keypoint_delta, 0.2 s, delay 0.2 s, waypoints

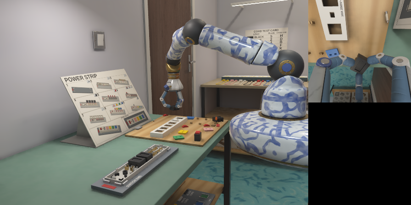R 93 288 1359, 0 100 0, -54 0 84, 37, tips 0 -21 131, 25 13 132, -27 14 132. Base. Camera 348, -1 19 98, 100 4 0

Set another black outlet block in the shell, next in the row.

R499490500494501512510501488t500502499i492499497m507498497 B499500500
